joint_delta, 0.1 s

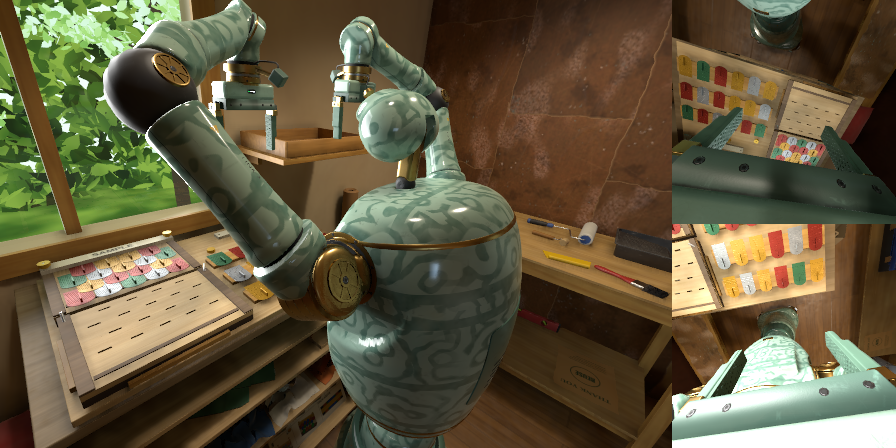R joints 159 30 -94 92 -94 146 -167, 322 -127 479, 0 0 -100, 0 -100 0, 110. L joints 159 29 -105 87 -92 138 -172, 385 149 456, 0 0 -100, 0 100 0, 110. Torso joints 284. Base. Camera -166 520 567, 58 -71 -40, -76 -65 6

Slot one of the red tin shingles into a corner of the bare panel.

R501505498502499501496500 L499494499494501502498500 B510469494
